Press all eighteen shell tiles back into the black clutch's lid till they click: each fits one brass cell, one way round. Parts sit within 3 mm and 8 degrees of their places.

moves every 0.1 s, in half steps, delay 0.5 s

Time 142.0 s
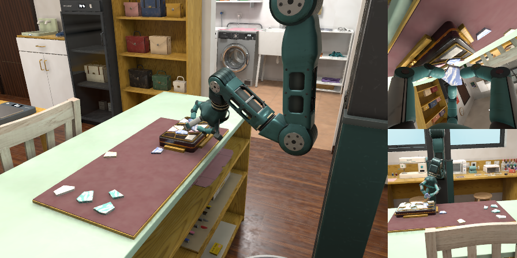C522 R502598505443564552420443482034t500475636i522513636m478512636e571581442

R511510558451454433500i497497498m503497498
R508516542453466449500i497497498m503497498
R505520525465476469500i497497498m503497498
R505518511483488486500i497497498m502497498
R503514502495496497500i497497498m502497498
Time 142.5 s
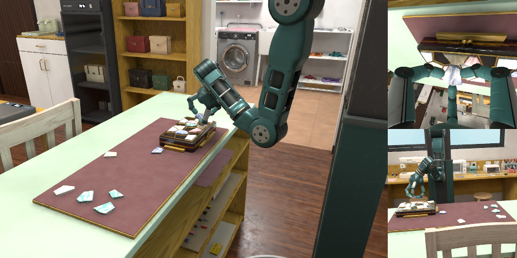C522 R509599524477593529422501437034t500475636i522513636m479512636e550580459

Ri498497499m502497499
Ri498497499m502497499
R497500501i498497498m502497499
Ri497497498m502497498
R500500500i497497498m502497498
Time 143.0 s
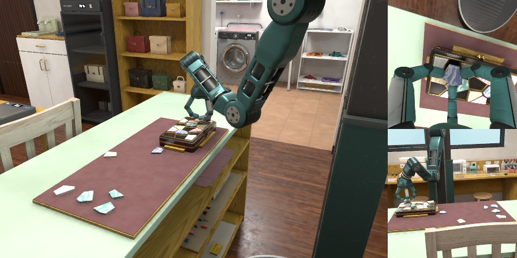C522 R511604530500600499436499423034t500475636i522513636m479512636e540575473

Ri498497498m502497498
Ri498497498m502497499
Ri498497498m502497499
Ri498497498m502497499
R498506499501506498500i498497499m502497499
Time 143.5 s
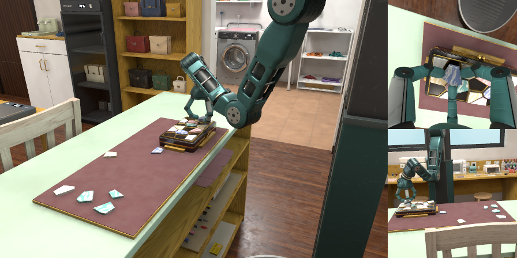C522 R511605530500600500436500423034t500475636i522513636m479512636e540575472

R497512498501510498500i498497499m502497499
R497512498500508500500i498497499m502497499
R500508500i498497499m502498499
R500506500t500501500i499499500m501499500
R500504500t500499500i501500500m499500500
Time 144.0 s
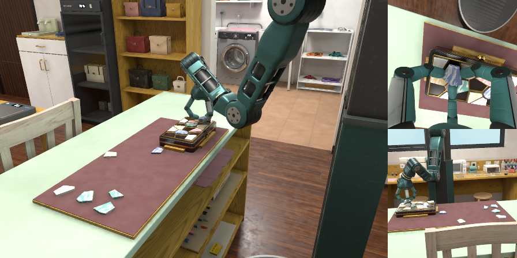C522 R511605530500600500435500424034t500475636i522513636m479512636e540575472

R500502500i501501500m499501500
Rt500498500i502501500m498501500
R500494500t500497500i502501500m498501500
R500488500t500503500i498499500m502499500
R503488499t500509500i492496500m507496500
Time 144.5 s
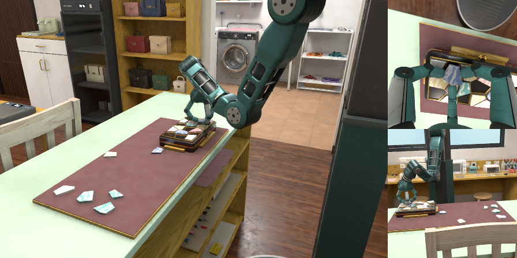C522 R511607530500600500432500426035t500474636i522513637m478513636e540575472

R508492498t500513500i490494500m510494500
R508498498t500501499i498499499m502499499
Rt500501499i497498498m503498498
R500502500t500501500i497498500m503498500
R498504499t500503501m503498501
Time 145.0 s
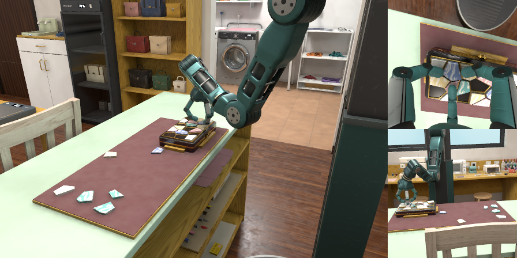C522 R511606530500600500432500426036t500474636i523513637m477513636e540575472

R498504499t500504501m503498501
R500502500t500501499i499499499m501499499
R500502500t500503499i497498498m503498498
R500504500t500500499i499500500m501500500
R500504500t500502499i497498499m503498499
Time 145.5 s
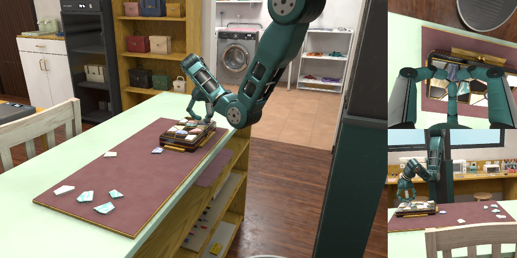C522 R512606529500600500432500426017t500482636i514508636m486508636e540575472

R500504500
R501508498t500500501i501501501m499501501
R502516497
R502520497
R503524495
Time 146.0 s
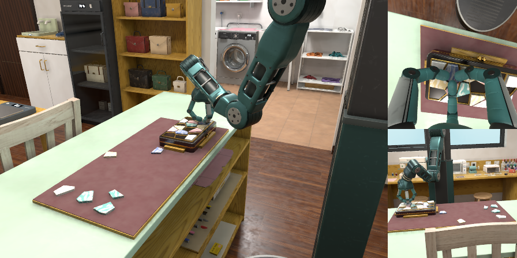C522 R512607529500600500432500426012t500485635i512507636m488507635e540575472

R503524495m498501502
Rt500498502
Rt500501501i499500501m501500501
Rm501499500
R502518497
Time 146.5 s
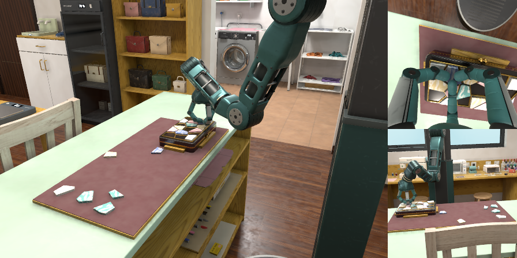C522 R512608529499600501432501426011t500486635i511507634m489507634e541576471

R501502498498500499500t500497501i502501501m498501501
R498482499500500500500t500489504i509505503m491505503
R485466487502492501500t500485503i515508503m486508503
R470460470502480501500t500487501i513507502m487507502
R448466445500466500500
R427476426498454499500
R415484418499448497500
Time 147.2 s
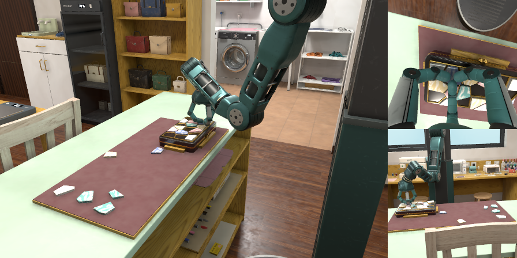C522 R512608529500600501432501426011t500485635i511507634m488507634e541576471

R415490418500446500500
R416494417499446502500
R417496415497446501500
R415498416498446499500
R413500417498448499500
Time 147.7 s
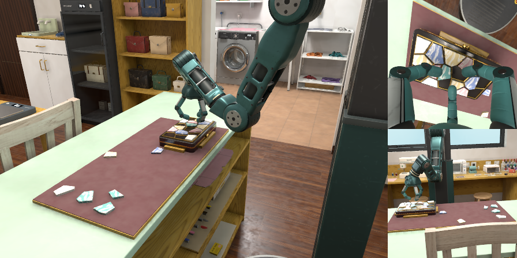C522 R498599516500600501457501410043t500470636i525515637m474515637e536576465

R413502417499446502500
R416504417499446502500
R416504417499446502500
R416506417497448501500
R415508418497448501500
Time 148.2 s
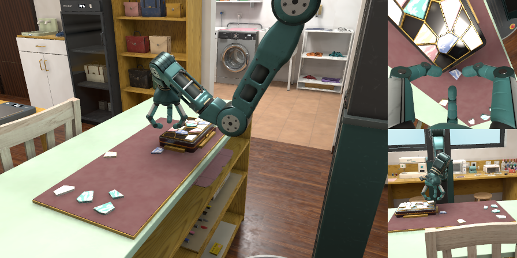C522 R475598493501600502507501400043t500470636i526515637m474515637e528574457

R413510417499446502500
R413512417499446502500
R415512418498448503500
R415514418498448503500
R417518420497446501500
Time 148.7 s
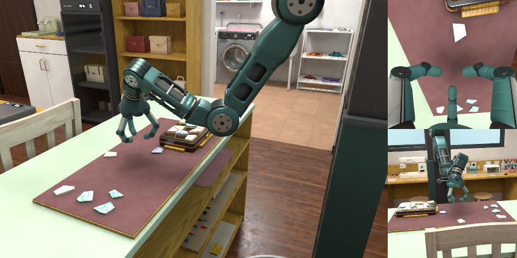C522 R451599470501600501555500417043t500470636i526515637m474515637e518570450

R417524420497446501500
R417530422498450503500
R437534443498462503500
R461534464498476503500
R481528485498490503500
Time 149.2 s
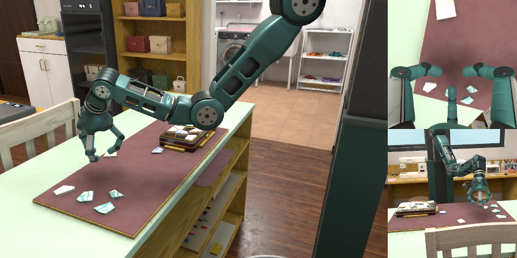C522 R428603447501600501589500455043t500470636i526515637m474515637e505560443

R494518498
hold
hold
hold
hold
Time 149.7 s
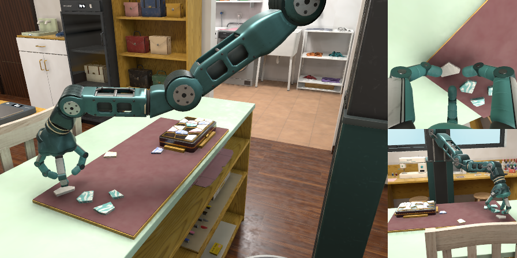C522 R411612431501600500599499489043t500470637i526515637m474515637e493546438

hold
R499518502
R500534500t500504500i497498500m503498500
R500530500t500506500i495497500m505497500
R500518500
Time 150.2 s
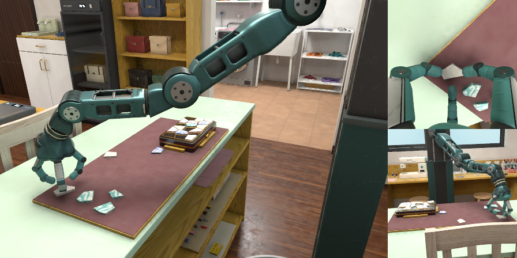C522 R411613431500600500599500489043t500470637i526515637m474515637e493546438

R500508500t500504500i495497500m505497500
R500502500t500503500i495497500m505497500
Rt500498500i499500500m501500500
Rt500500499i497498498m503498498
Rt500501498i497498497m504498497
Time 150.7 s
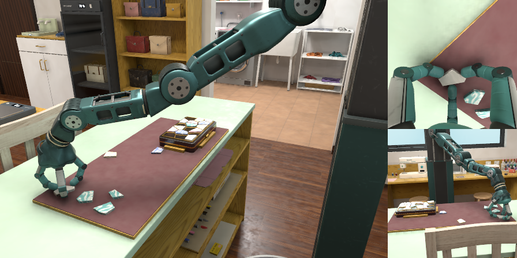C522 R411619431500600500599500489034t500475636i522513637m478513637e491543438

Rt500503498i495497497m505497497
R500500500
R499492502t500502499
R501480503500504500500
R509470511500520500500
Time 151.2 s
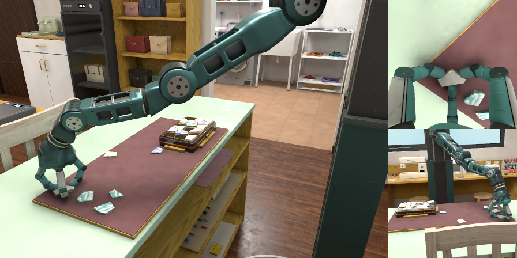C522 R411619431500600500599500489031t500475636i520512636m480512636e491543438

R523468520500542500500
R534468532500568500500
R543472544501588498500
R547476549500598500500
R547480549501600503500
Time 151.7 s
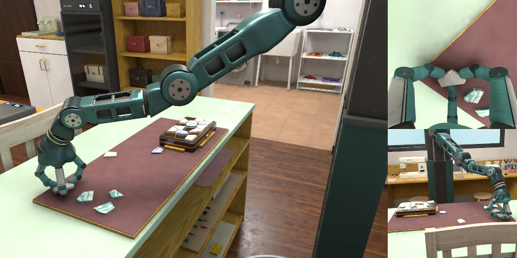C522 R412616432500600500598500482031t500475636i520511636m480512636e494546438

R548482550498598511500
R548484547494596520500
R549488545489590534500
R547490544486586546500
R549492542480582554500
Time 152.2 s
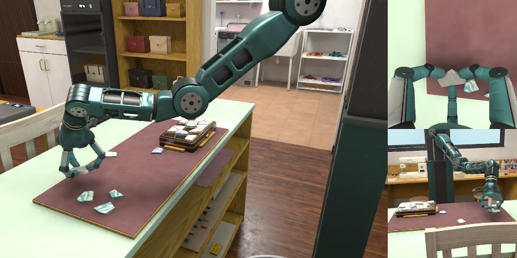C522 R423609443498600499556501417031t500475636i520511636m480512636e500554438

R547492541475578558500
R546494543467576555500
R546494543460574552500
R546494546453574545500
R548492547447574539500
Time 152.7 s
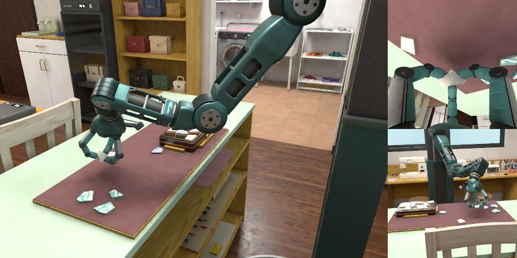C522 R435605455461592502475491403031t500475636i520511636m480512636e517568443

R550492548442572533500
R548494550440570527500
R548494550437570522500
R548492550433570520500
R548492550434570518500
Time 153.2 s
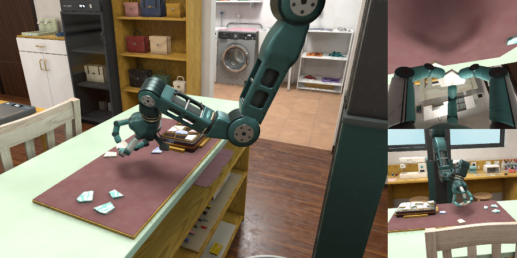C522 R448602468427567513436439454031t500475636i520511636m480512636e539578449

R548494550436570520500
R548496550437570518500
R548494550437572515500
R548494550434574511500
R547494549435576507500
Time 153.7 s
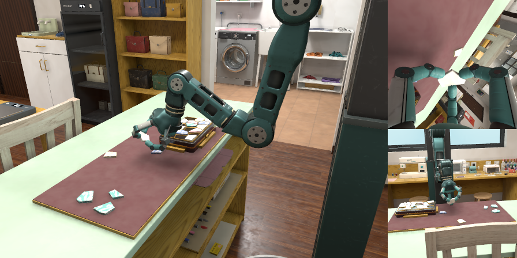C522 R461600482425561525450423540031t500475636i520511636m480512636e550581452

R544496546438576499500
R542498548441578494500
R541498547441580487500
R539500546443580481500
R537500545445580475500
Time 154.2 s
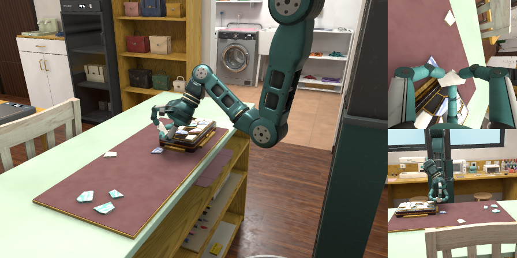C522 R475598495439571534509464593031t500475636i520511636m480512636e556581453

R536504544448582470500
R537506545454586469500
R537510542463584473500
R531516533478566483500
R521520522491544492500
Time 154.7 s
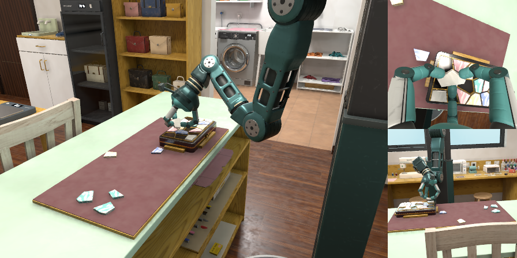C522 R488599508473594522573505568031t500475636i520511636m480512636e550580463

R512520511499524497500
R503514502
R501508498
hold
hold
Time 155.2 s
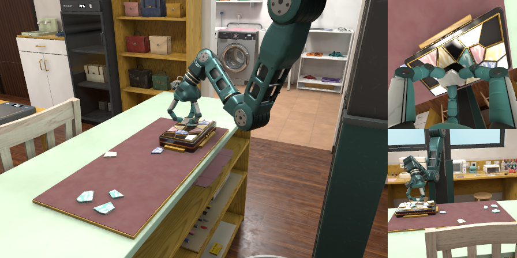C522 R497602517500600500600500507031t500475636i520511636m480512636e547577471

hold
hold
R500506500500496500500
R500512500500494500500
R502512501
R502510501i497498499m503498499
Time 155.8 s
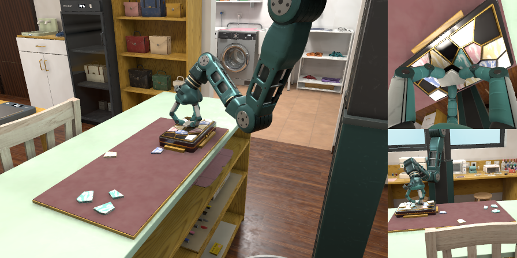C522 R498604517500600501600500503031t500475636i520511636m480512636e548578469

R500506500t500501500i499499500m501499500
R500504500t500499500i501500500m499500500
Rt500498500i501501500m499501500
Rt500497500i502501500m498501500
R498494499t500497500i502501500
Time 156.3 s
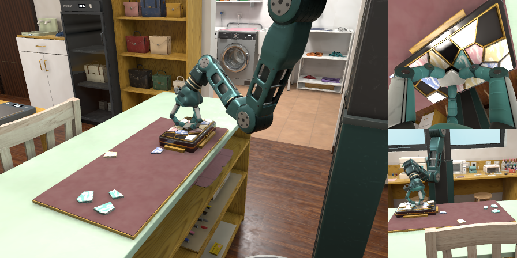C522 R498607518500600501600500506031t500475636i520511636m480512636e548578469

R498488499t500504501i497498500m503498500
R498490496t500511501i495497500m508495500
R499494494t500512500m509495500
R499498494t500504500i495497500m505497500
R499502497t500503500i495497500m503498500
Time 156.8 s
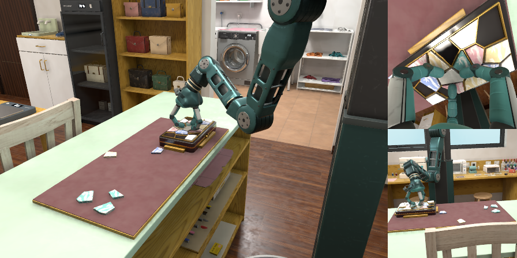C522 R498607518500600501600500506036t500472636i522512637m478513637e548578469

Rt500499499i498499499m502499499
R500504500t500502498i497498497m504497497
Rt500500499i499500499m501499499
R500502500t500502500i497498499m503498499
R500502500t500502499i497498499m502499499
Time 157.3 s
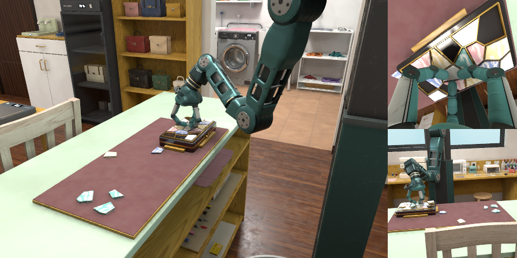C522 R497606516500600501600500506018t500483637i515509637m486508637e548578469

R500504500t500501501i500500501m499501501
R502510501
R503518499
R502520497
R503524495498500499500t500500501
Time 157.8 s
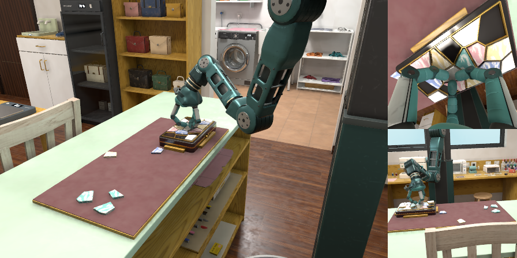C522 R497606517500600501600500506010t500485636i511507635m490506635e548578468

R503524495i501501502m499501502
R505522496i501501502m499501502
Rt500501500i498499500m502499500
hold
R505518496
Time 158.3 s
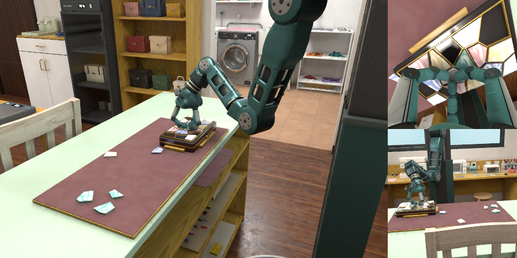C522 R497608517499600501600501506012t500485635i512507635m488507635e549578467

R501500498498500499500t500496502i503502502m497502502
R497480501500496500500t500489503i510506503m490506503
R485466497503480502500t500484504i515508503m485509503
R476464489505460503500i512507501m487507501
R466470479517438511500t500493500
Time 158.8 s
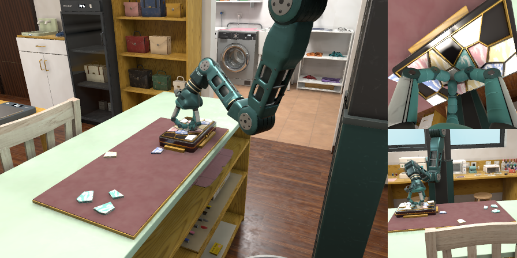C522 R498609516499600501600501506009t500486634i511506634m490506633e549578467

R459476475530424520500
R459482472541420528500
R460486473549424531500
R460486473554426527500
R457488474559426523500
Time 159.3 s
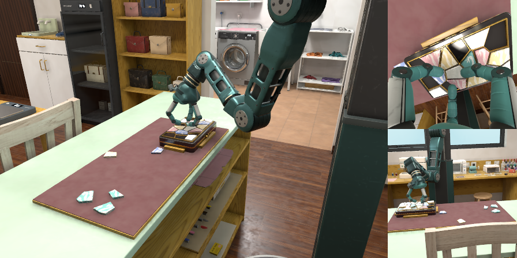C522 R493601514494600507594503535041t500470638i525514637m475514636e546577470

R455490474561428517500
R452490475563430511500
R450488474565430503500
R449488472567430497500
R447490471567432490500
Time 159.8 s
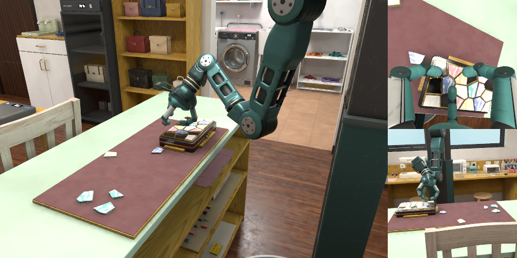C522 R480597508456583534546488588044t500469637i526515636m474515636e551580461

R445490470567436483500
R444490472566438477500
R444490472567438473500
R444490472566440470500
R444492472566440470500
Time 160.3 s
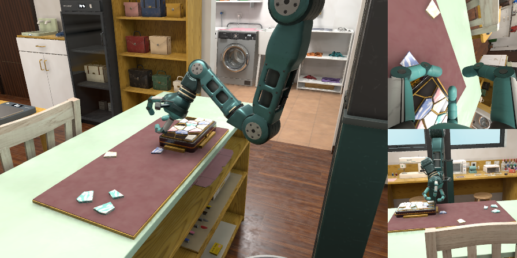C522 R465593501429559539487435575044t500469637i526515636m474515636e550580457

R444494472566440467500
R444494472562438462500
R446494473556436456500
R446496476548438450500
R450500478534440439500
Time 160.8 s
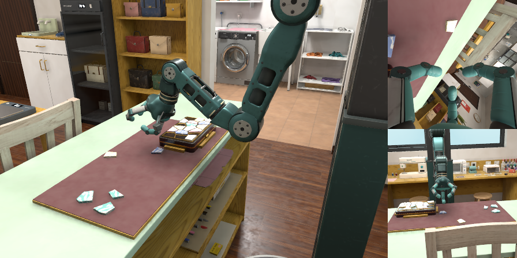C522 R450591493423556531442419502044t500469637i526515636m474515636e537578456

R457500481521446430500
R470500487506460434500
R481502492495476443500
R487502498491484448500
R489504498491488453500
